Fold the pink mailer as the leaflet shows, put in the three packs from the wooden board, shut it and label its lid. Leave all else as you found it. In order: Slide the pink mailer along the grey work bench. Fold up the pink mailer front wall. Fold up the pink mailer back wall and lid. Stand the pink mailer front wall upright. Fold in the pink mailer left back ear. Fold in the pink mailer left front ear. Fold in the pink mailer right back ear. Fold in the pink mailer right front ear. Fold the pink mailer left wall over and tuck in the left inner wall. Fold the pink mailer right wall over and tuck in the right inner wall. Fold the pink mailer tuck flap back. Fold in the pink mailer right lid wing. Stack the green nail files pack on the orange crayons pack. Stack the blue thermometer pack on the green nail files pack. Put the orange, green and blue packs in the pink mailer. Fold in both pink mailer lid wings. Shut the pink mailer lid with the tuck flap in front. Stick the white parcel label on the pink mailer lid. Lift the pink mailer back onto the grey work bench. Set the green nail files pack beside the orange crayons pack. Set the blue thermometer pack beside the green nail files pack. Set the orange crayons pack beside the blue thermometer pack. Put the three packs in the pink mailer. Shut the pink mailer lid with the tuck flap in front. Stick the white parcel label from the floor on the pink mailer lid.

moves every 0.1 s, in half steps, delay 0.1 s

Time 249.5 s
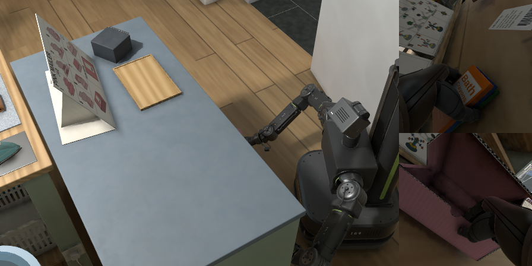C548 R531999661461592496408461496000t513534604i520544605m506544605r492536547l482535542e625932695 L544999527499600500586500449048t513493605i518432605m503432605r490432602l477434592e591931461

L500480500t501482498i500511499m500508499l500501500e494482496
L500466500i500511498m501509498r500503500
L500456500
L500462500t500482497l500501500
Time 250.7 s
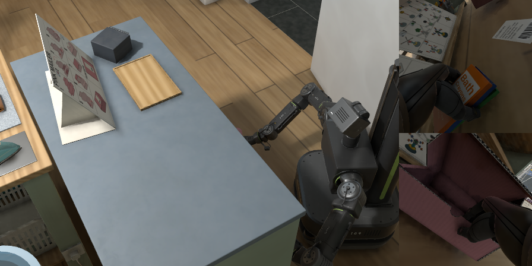C548 R531998660461592496408461496000t513534604i520544605m506544605r492536547l482535542e625927697 L545999528500600500586500448046t513493605i518434605m503434605r489433602l477435592e592922457

R500430500 L516426507500506500500
R500430500 L516426507e509458484
R500428500 L516426507500506500500e511458483
R500428500 L514426508e511462485
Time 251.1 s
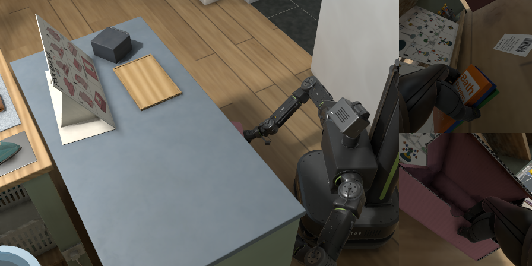C548 R531986661461592497408461496000t513534604i520544605m506544605r492536547l482535542e625919699 L548995529499600500584500446046t513493605i518434605m503434605r489433602l477435592e594916454

R500428500 L516426507502506499500e514462486
R500430500 L516426507
R500430500 L516426507499506498500
R500430500 L514426508
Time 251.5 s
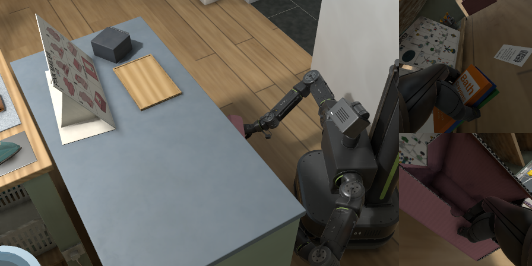C548 R531974661461592497408461496000t513534604i520544605m506544605r492536547l482535542e627910701 L550982530500600500583501444046t513493605i518434605m503434605r489433602l477435592e597910452

R502428499 L514426508500506500500
R500432500 L514430508
R500452500 L510450505500504500500
hold
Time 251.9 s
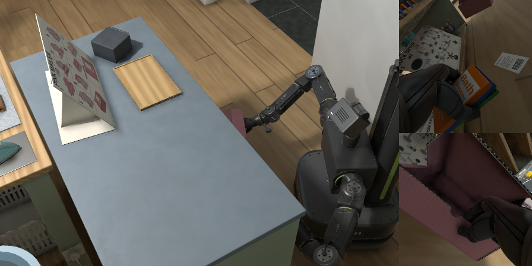C548 R531963661461592496408461496000t513534604i520544605m506544605r492536547l482535542e628904701 L552970531500600500581500441046t513493605i518434605m503434605r489433602l477435592e599905450

R500490500
hold
L502498499
hold
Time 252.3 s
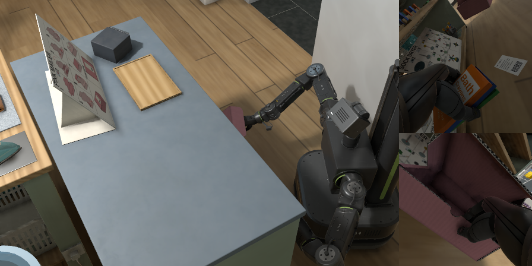C548 R531961661461592496408461496000t513534604i520544605m506544605r492536547l482535542e629903701 L553968531500600500580500441046t513493605i518434605m503434605r489433602l477435592e599905450

R502496499 L502496499
R502492499e500494500 L500492500e498490501
R500484500e500486500 L500484500e498482501
R500476500e500478500 L500476500e498474501
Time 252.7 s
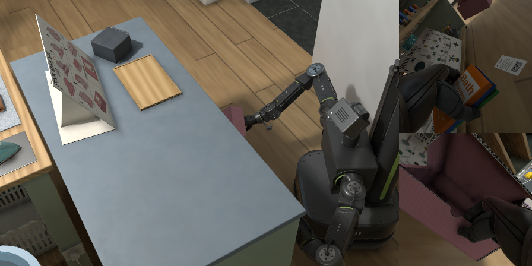C548 R531960661461592496408461496000t513534604i520544605m506544605r492536547l482535542e629902701 L553967531500600500580500441046t513493605i518434605m503434605r489433602l477435592e599904450

R500468500e500470500 L500468500e498466501
R500458500e500462500 L500460500e498460501
R500450500e500454500 L500450500e500454500
R500442500e500448500 L500442500e502450499
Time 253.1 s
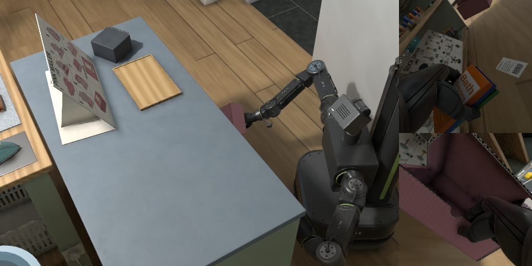C548 R531954661461592496408461496000t513534604i520544605m506544605r492536547l482535542e629896701 L553961531500600500580500441046t513493605i518434605m503434605r489433602l477435592e599897450

R502438499e502444499 L500438500e502446499
R502438499e502444499 L500440500e502446499
R500440500e500446500 L502442499e500446500
R500444500e500448500 L502444499e500446500
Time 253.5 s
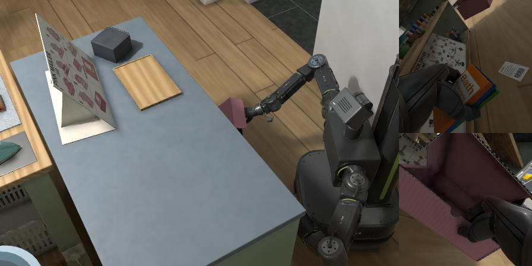C548 R531944661461592496408461496000t513534604i520544605m506544605r492536547l482535542e629886701 L553951531500600500580500441046t513493605i518434605m503434605r489433602l477435592e599888450

R500446500e500450500 L502446499t501481497i499508499r501503500l500501500e500448500
R502450499e500452500 L500450500e500450500
R502450499e500452500 L500452500e498452501
R500452500e500452500 L500452500e498452501
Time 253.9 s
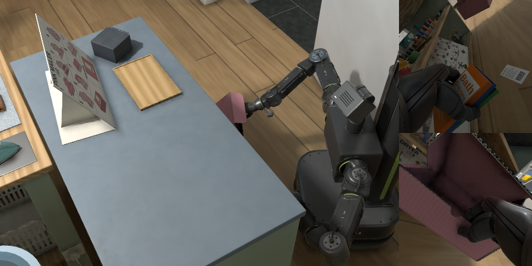C548 R531935661461592496408461496000t513534604i520544605m506544605r492536547l482535542e629878701 L553942531500600500580500441046t514492604i517433605m503434605r490434602l477436592e599879450

R500448500e500450500 L503448501e500450500
R500448500e500450500 L502448499e500448500
R500446500e500450500 L502448499e500448500
R502448499e500450500 L500450500e500450500
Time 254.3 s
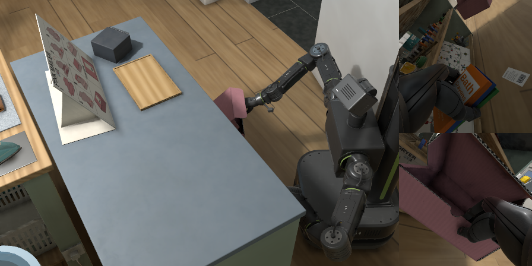C548 R531927661461592496408461496000t513534604i520544605m506544605r492536547l482535542e629869701 L553934531500600500580500441046t514492604i517433605m503434605r490434602l477436592e599871450

R502446499e500448500 L500446500e500448500
R502446499e500448500 L500446500e500448500
R500446500e500448500 L500446500e500446500
R500444500e498446501 L502444499t499481498i500509499l500501500e500444500
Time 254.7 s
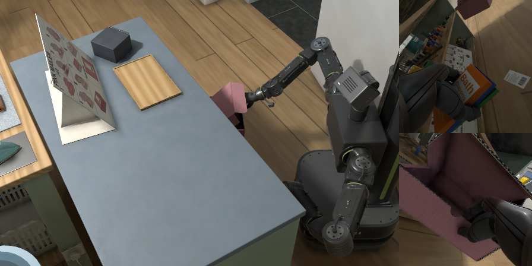C548 R531918661461592496408461496000t513534604i520544605m506544605r492536547l482535542e629860701 L553925531500600500580500441046t514492604i517433605m503434605r490434602l477436592e599862450

R500440500e500444500 L502440499e500442500
R502442499e500446500 L502442499e500444500
R502444499e500448500 L500446500e500448500
R502448499e500450500 L500448500e498450501
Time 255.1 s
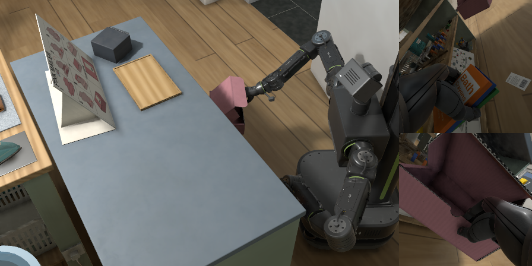C548 R531908661461592496408461496000t513534604i520544605m506544605r492536547l482535542e629851701 L553916531500600500580500441046t514493604i517433605m503434605r490434602l477436592e599853450

R500448500e500450500 L500448500e498450501
R500446500e500450500 L502446499e500448500
R500446500e500450500 L502448499e500450500
R502448499e500450500 L502450499e500450500
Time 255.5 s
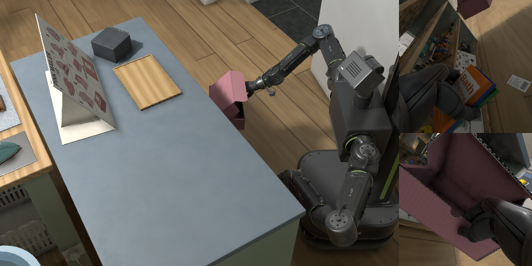C548 R531900661461592496408461496000t513534604i520544605m506544605r492536547l482535542e629842701 L553907531500600500580500441046t514493604i517433605m503434605r490434602l477436592e599844450

R502448499e500450500 L500448500e498450501
R502450499e500452500 L500450500e498450501
R502452499e500454500 L500452500e498452501
R500452500e500454500 L502452499e500454500
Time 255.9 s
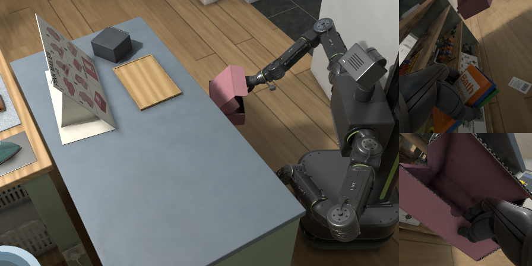C548 R531891661461592496408461496000t513534604i520544605m506544605r492536547l482535542e629834701 L553899531500600500580500441046t514493604i517433605m503434605r490434602l477436592e599836450

R500448500e500452500 L502448499e500450500
R500448500e500452500 L502448499t498481498r500503499e500450500
R502450499e500452500 L503452501e498452501
R502450499e500452500 L501450502e498452501
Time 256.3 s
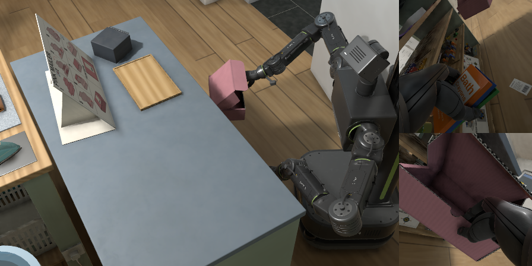C548 R531883661461592496408461496000t513534604i520544605m506544605r492536547l482535542e629826701 L553891531500600500581500441046t513493604i517434605m503434605r490434602l477436592e599827450

R502448499e500452500 L500450500e500452500
R502450499e500452500 L502450499e500452500
R502450499e498452501 L502452499e500450500
R502454499e497454499 L502454499e498450501
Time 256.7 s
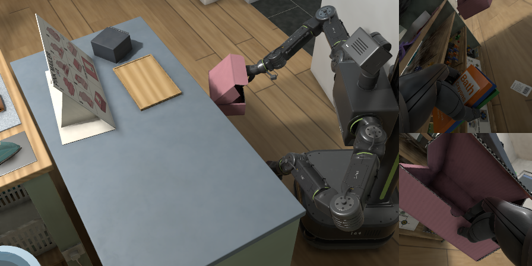C548 R531875661461592496408461496000t513534604i520544605m506544605r492536547l482535542e629818701 L553882532500600500580500441046t513493604i517434605m503434605r490434602l477436592e599819450

R500460500e497458499 L500460500e496452501
R502468499e497466499 L500468500e498462501
R502476499e498478501 L502476499e501474502
Re500488500 L502484499
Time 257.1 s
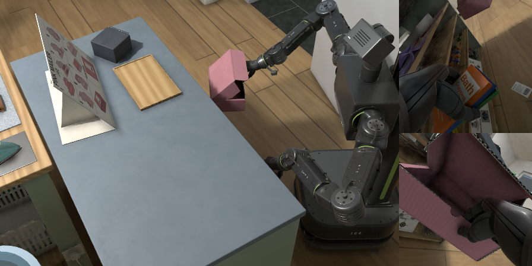C548 R531869661461592496408461496000t513534604i520544605m506544605r492536547l482535542e629811701 L553877532500600500580500441046t512493604i517434605m503434605r490434602l477436592e599813450

hold
hold
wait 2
R500494500 L502496499
R500488500e500492500 L502490499e500492500
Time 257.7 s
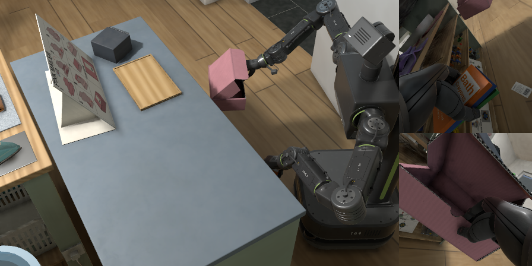C548 R531869661461592496408461496000t513534604i520544605m506544605r492536547l482535542e629811701 L553876532500600500580500441046t512493604i517434605m503434605r490434602l477436592e599812450

R502480499e500484500 L502482499e500484500
R502472499e500474500 L502472499e500474500
R502464499e500466500 L502466499e500466500
R502456499e498458501 L500456500t500480498l501501500e498458501
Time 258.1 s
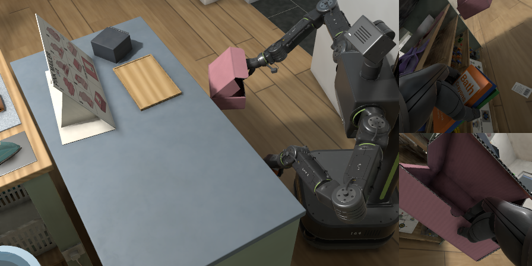C548 R531866661461592496408461496000t513534604i520544605m506544605r492536547l482535542e629807701 L553873531500600500580500441046t512493604i517434605m503434605r490434602l477436592e599808450

R502448499t503524488e498450501 L500448500e498450501
R502440499e500444500 L502440499e500442500
R502432499e500440500 L502434499e502440499
R502428499e502438499 L502430499e502438499
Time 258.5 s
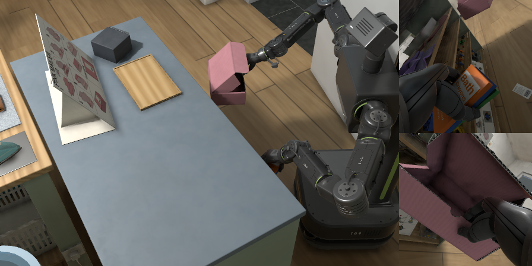C548 R531858661461592496408461496000t513534604i520544605m506544605r492536547l482535542e629800701 L553865532500600500580500441046t513493605i517434605m503434605r490434602l478436591e599802450

R502432499e500438500 L502432499e502440499
R500434500e500440500 L502434499e500440500
R502440499e500444500 L502440499e500442500
R502444499e500448500 L500444500e498446501
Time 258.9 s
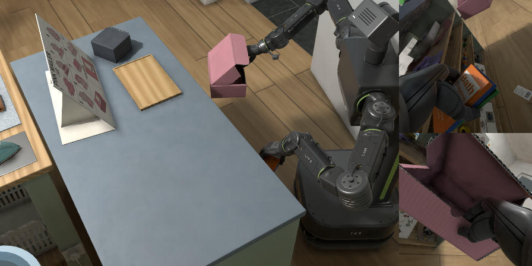C548 R531845661461592496408461496000t513534604i520544605m506544605r492536547l482535542e629787701 L553853531500600500580500441046t513493605i517434605m503434605r490434602l478436592e600789450

R502448499e500452500 L502450499e498450501
R502450499e500454500 L502450499e498452501
R500454500e500456500 L502454499e500456500
R502452499e498454501 L502452499e498454501
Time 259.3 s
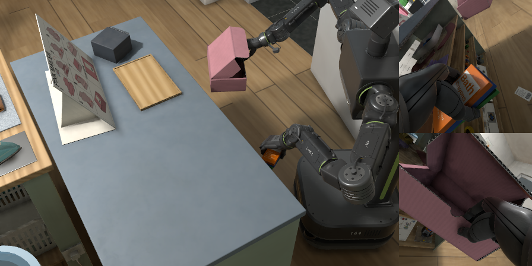C548 R531837661461592496408461496000t513534604i520544605m506544605r492536547l482535542e629779701 L553844531500600500580500441046t513493605i517434605m503434605r490434602l478436592e600781450

R502450499e498454501 L502452499e498452501
R502452499e500456500 L502454499e498454501
R502456499e500458500 L502456499e498458501
R502454499e500458500 L500454500e498456501
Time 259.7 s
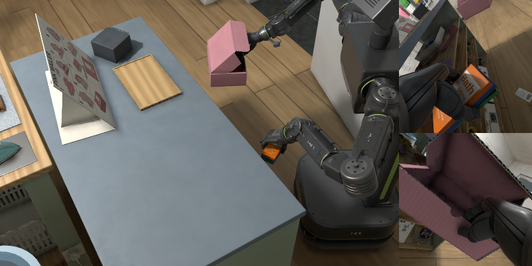C548 R531830661461592496408461496000t513534604i520544605m506544605r492536547l482535542e629773701 L553838531500600500581500441046t513493605i517434605m503434605r490434602l478436592e599775450

R502458499e500460500 L500458500e498458501
R502458499e500462500 L502458499t501480498i501508500r499502500l499501500e501458502
R502460499e500462500 L502460499e500460500
R502454499e500458500 L502454499e500458500
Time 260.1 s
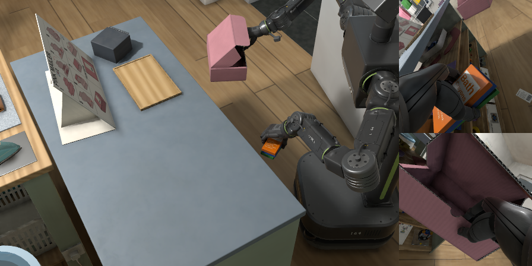C548 R531823661461592496408461496000t513534604i520544605m506544605r492536547l482535542e629766701 L553831531500600500580500441046t513493605i518433605m503434605r490434602l478436592e599768450

R502454499e500456500 L502454499e498456501
R502452499e500456500 L502452499e498454501
R502454499e500458500 L503456501e498456501
R502456499e500460500 L503458501e498458501
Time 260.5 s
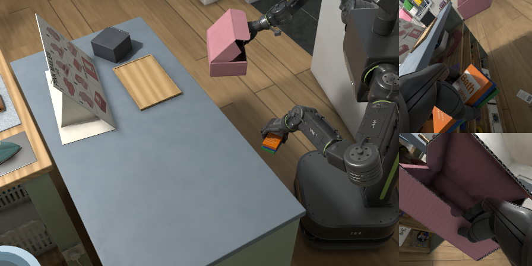C548 R531815661461592496408461496000t513534604i520544605m506544605r492536547l482535542e629757701 L553822531500600500581500441046t514492605i518433606m503434606r489434602l477437592e599758450

R502454499e500458500 L502456499e500458500
R502452499e500456500 L502452499e500456500
R502454499e500456500 L502454499t499481497i499509498m500507498r501503499l501501500e500456500
R502452499e500456500 L502452499e500454500
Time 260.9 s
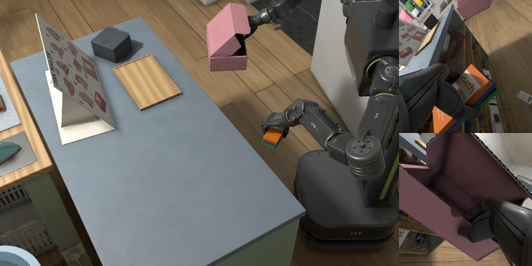C548 R531807661461592496408461496000t513534604i520544605m506544605r492536547l482535542e629749701 L553815532500600500580500441046t514492605i518433606m503434606r489434602l477437592e599751450

R502452499e500456500 L502452499e500454500
R502452499e500456500 L502452499e500454500
R503454501e500456500 L502454499e498454501
R502456499e498458501 L502456499e498456501
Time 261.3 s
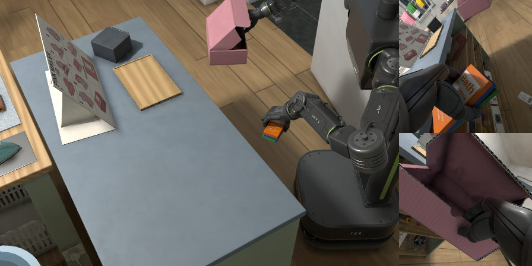C548 R531800661461592496408461496000t513534604i520544605m506544605r492536547l482535542e629742701 L553807532500600500580500441046t514493604i518434605m503434605r490434601l478437592e599743450

R502452499e500454500 L502452499e498452501
R502450499e500452500 L502450499e500450500
R502448499e500450500 L502448499e500450500
R502446499e500448500 L502446499e500448500
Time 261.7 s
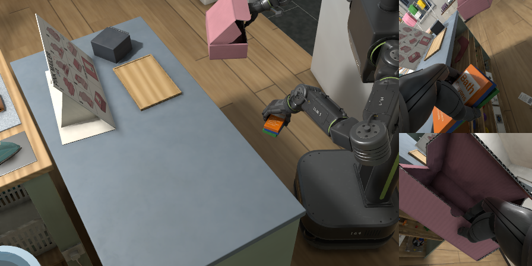C548 R530792661461592496408461496000t513534604i520544605m506544605r492536547l482535542e629733701 L553799532500600500580500441046t514493604i518434605m503434605r490434601l478437591e599735450

R502444499e500446500 L502444499t498480498m500506499r500502500e498444501
R502444499e500448500 L502446499e498444501
R502450499e500452500 L502450499e498448501
R504458499e497456499 L502458499e496452501
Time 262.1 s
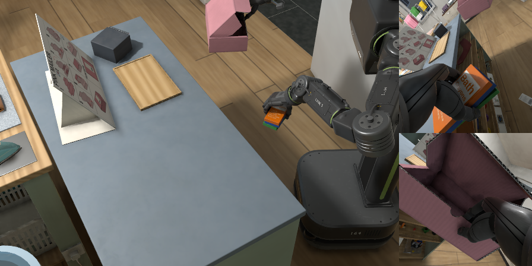C548 R530783661461592496408461496000t513534604i520544605m506544605r492536547l482535542e629724701 L553790532500600500581500441046t513493605i518434605m503434605r490434602l478437592e599726450

R502466499e497466499 L502468499e498462501
R502476499e498476501 L502476499e498474501
R502486499 Le498486501
hold
